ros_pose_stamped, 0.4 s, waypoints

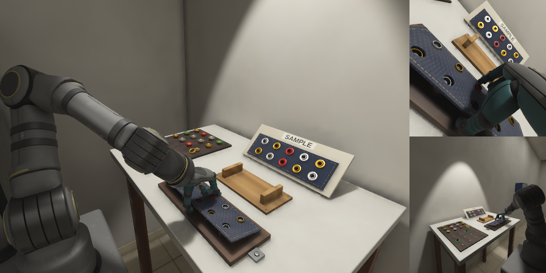R 358 -104 19, 13 0 -99, 99 0 13, 46, tips 13 1 102, 13 83 106, 6 37 57. Base. Camera 106 -458 359, 54 75 -38, 81 -58 0
pose: {position: {x: 0.3582, y: -0.1044, z: 0.0187}, orientation: {x: 0.707, y: 0.704, z: 0.045, w: 0.047}}
gripper: {position: 0.0465}
thumb: {thumb_x: 0.0128, thumb_y: 0.0009, thumb_z: 0.1021}
index: {index_x: 0.0129, index_y: 0.0834, index_z: 0.1056}
middle: {middle_x: 0.0058, middle_y: 0.0366, middle_z: 0.0565}
base: {forward: 0.0000, left: 0.0000, turn_left: 0.000}

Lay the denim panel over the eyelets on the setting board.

pose: {position: {x: 0.3595, y: -0.1034, z: 0.0100}, orientation: {x: 0.706, y: 0.704, z: 0.052, w: 0.052}}
gripper: {position: 0.0320}
thumb: {thumb_x: 0.0128, thumb_y: 0.0029, thumb_z: 0.1041}
index: {index_x: 0.0129, index_y: 0.0797, index_z: 0.1070}
middle: {middle_x: 0.0058, middle_y: 0.0366, middle_z: 0.0564}
base: {forward: 0.0000, left: 0.0001, turn_left: 0.000}
